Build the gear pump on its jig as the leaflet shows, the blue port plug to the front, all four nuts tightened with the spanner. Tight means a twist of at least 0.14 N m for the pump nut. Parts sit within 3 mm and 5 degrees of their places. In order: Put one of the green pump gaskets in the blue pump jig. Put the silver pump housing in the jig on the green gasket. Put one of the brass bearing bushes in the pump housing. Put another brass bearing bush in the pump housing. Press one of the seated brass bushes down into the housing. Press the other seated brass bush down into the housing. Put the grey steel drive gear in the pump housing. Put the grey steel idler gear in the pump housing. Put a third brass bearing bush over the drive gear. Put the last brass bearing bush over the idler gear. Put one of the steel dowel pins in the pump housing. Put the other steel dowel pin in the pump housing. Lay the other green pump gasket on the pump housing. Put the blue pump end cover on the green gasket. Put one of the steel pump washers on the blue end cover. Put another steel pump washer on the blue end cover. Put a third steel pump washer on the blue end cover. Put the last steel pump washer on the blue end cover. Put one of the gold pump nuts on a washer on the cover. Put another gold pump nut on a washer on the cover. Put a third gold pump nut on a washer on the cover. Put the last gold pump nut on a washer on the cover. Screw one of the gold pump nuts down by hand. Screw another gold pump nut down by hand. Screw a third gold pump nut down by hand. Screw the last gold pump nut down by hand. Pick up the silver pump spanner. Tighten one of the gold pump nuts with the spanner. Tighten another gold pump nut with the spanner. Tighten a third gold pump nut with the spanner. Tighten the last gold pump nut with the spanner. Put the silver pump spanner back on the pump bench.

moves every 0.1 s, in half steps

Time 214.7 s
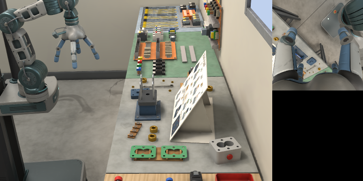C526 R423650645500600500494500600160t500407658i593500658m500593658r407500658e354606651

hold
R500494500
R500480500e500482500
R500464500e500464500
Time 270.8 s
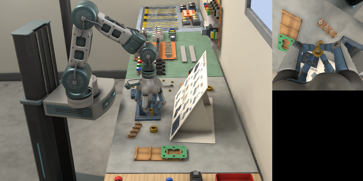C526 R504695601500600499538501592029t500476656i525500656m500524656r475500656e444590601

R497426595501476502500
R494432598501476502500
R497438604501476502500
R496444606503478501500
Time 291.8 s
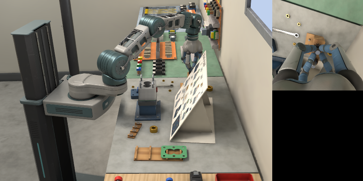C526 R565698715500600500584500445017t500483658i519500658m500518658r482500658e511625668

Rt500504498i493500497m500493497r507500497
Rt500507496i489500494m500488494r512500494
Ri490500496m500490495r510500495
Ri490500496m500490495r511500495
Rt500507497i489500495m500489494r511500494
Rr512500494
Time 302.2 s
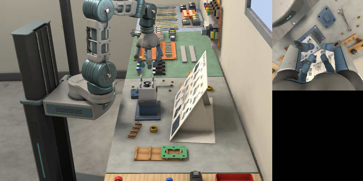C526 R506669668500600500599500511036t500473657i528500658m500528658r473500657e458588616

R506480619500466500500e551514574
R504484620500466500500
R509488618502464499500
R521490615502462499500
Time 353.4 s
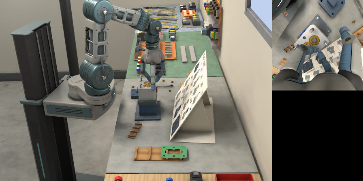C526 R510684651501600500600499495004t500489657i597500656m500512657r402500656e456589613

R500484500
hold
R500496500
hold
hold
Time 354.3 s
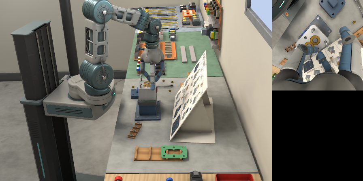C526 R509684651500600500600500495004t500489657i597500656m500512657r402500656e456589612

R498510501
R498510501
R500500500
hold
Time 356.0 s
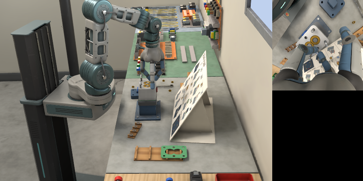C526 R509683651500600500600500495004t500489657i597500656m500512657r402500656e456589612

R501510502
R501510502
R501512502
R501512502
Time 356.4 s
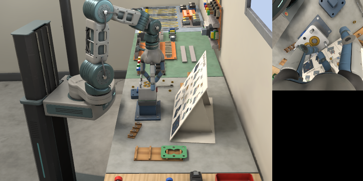C526 R510685651500600499600499495004t500489657i597500656m500512657r402500656e457589613

R500500500
hold
hold
hold
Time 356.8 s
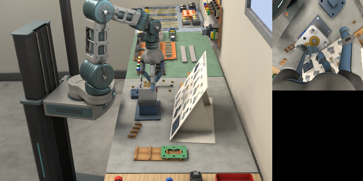C526 R510685651500600499600500495004t500489657i597500656m500512657r402500656e457589613

hold
hold
R500490500
R500484500
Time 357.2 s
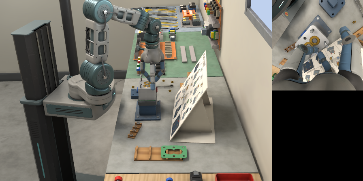C526 R510683651500600499600500495004t500489657i597500656m500512657r402500656e456589613

R500488500
hold
R500498500
hold
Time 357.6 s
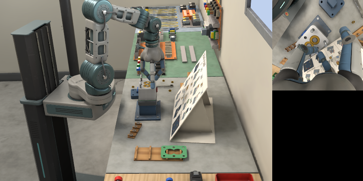C526 R510682651500600499600500495004t500489657i597500656m500512657r402500656e456589612

R500500500
R499506498
R500510496
R500510496
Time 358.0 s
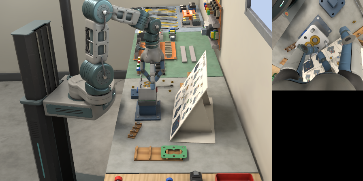C526 R510684651500600499600500495004t500489657i597500656m500512657r402500656e456589612

R499510498
R500512500
R500512500
R500498500
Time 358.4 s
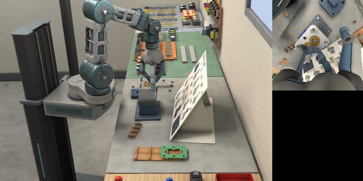C526 R510685651501600500600499495004t500489657i597500656m500512657r402500656e457589613

R499498498
hold
hold
hold
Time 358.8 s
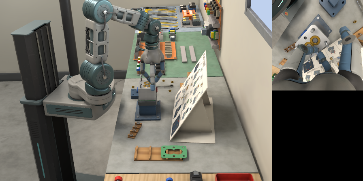C526 R510684651500600499600500495004t500489657i597500656m500512657r402500656e456589613

hold
R500492500
R500484500
R500486500
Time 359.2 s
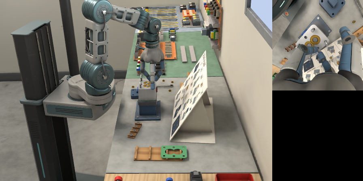C526 R510682650500600499600500495004t500489657i597500656m500512657r402500656e456589612

hold
hold
hold
R500500500503500501500
R501502502507500501500
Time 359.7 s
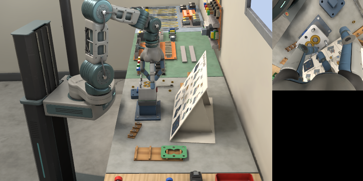C526 R509682651500600500600500495004t500489657i597500656m500512657r402500656e456589612

R501504502511500500500
R501508502511500500500
R501510502
R501512502504500500500
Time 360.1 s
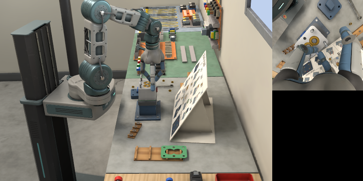C526 R510684651500600506600500495004t500489657i597500655m500512657r402500656e455589611

R501512502
R499510498
R500508500
hold
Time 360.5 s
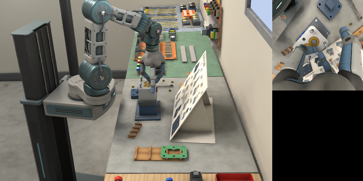C526 R510686651500600508600500495004t500489657i597500655m500512657r402500656e456589611

hold
Rm500486492
R500500500t500504498m500493496
Rt500499500m500501500
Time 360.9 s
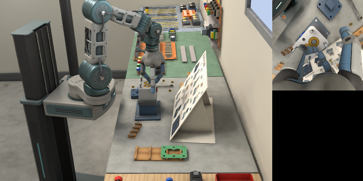C526 R510686651500600508600500495004t500489657i597500655m500512657r402500656e456589611

Rt500498500m500502500
Rt500496500m500504500
Rt500492500i509500496m500507500r491500495
Ri517500491r485500491
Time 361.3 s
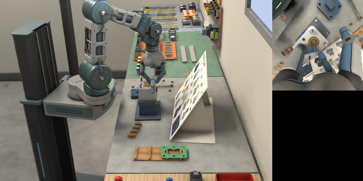C526 R510686651500600508600500495014t500484657i598500655m500517657r401500655e456589611

Ri520500488m500504500r482500489
Ri517500489r486500490
Ri512500491r488500491
Ri507500494r492500493
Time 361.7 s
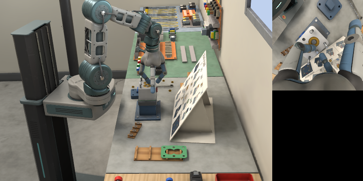C526 R510686651500600508600500495022t500479657i620500642m500520657r382500643e456589611

Rr494500495
Ri502500498
Rt500501500
R500488500t500502499m500498499
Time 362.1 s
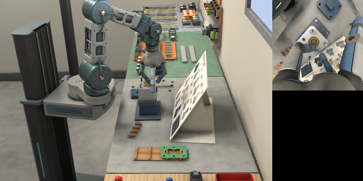C526 R510686651500600508600500495022t500479657i623500639m500520657r376500638e456589611

R500470500t500505498i499500501m500493497r502500502
R502452504500498500500t500502499i500500499m500498499r501500500
R503442507498494501500t500504499i498500501m500494498r502500502
R512444528497484499500t500506497i494500505m500491495r505500504
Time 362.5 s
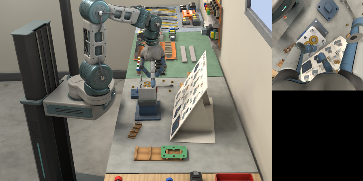C526 R510677652500600507600500497014t500483656i622500639m500516655r377500639e453588610

R522456556497470497500t500507497i493500505m500489495r507500506
R524474586495460498500t500498501i502500498m500503502r498500498
R518488603495456498500t500498501i501500499m500502502r500500499
R512498610495452498500t500493504i506500495m500510506r494500495
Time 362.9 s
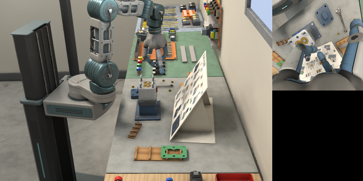C526 R514670668500600504597499524007t500486655i620500641m500512654r380500641e462589618

R510506609495450498500i504500497
R514516605496446500500i502500498m500506503
R519524601496444500500i502500499
R533532588496442500500
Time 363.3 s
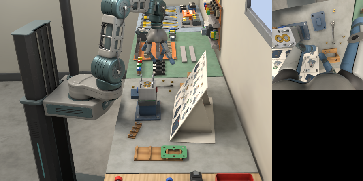C526 R517673691499600500580501560018t500481658i623500638m500518658r376500638e474592636

R547540574496438500500
R562548554496440500500
R573556534497442499500
R581564516497444499500
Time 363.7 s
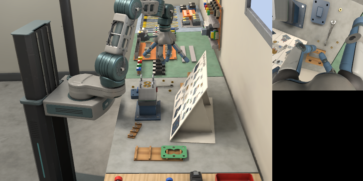C526 R530683703499600496546504589019t500481658i624500638m500519658r376500638e486598652

R583570501496446502500e556550539
R579576490496450502500
R573582482496454502500
R558580482496458500500
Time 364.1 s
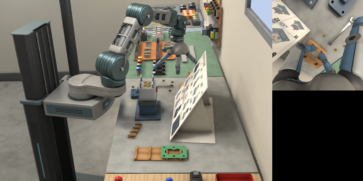C526 R546699703499600492509508599019t500481658i624500638m500519658r376500638e498609661

R539574485497464499500
R522560491498474501500
R512544493500484500500
R506526498500490500500
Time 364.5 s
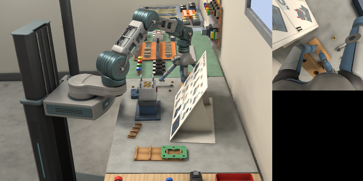C526 R552713701499600490488509599019t500481658i624500638m500519658r376500638e504616664

hold
hold
R501502497
R501516491499502498500
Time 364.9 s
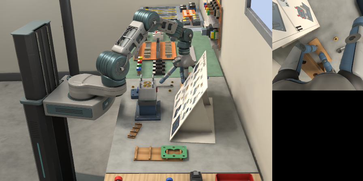C526 R552714700500600490486510599019t500481658i624500638m500519658r376500638e504616664

R503528486
R502532490497500499500
R501528497
R498516501
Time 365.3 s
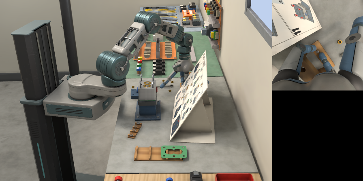C526 R553721699500599489487511598018t500481658i624500638m500519658r376500638e506619665

hold
hold
Rt500506500m500495500
hold
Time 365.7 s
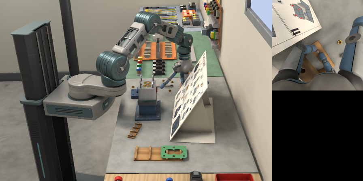C526 R552721699500599489487511599014t500484658i624500638m500517658r376500638e506619665

Rt500506500m500495500
Rt500506500m500495500
R500500500t500504500m500497500
Rt500503498i499500501m500495497r501500501
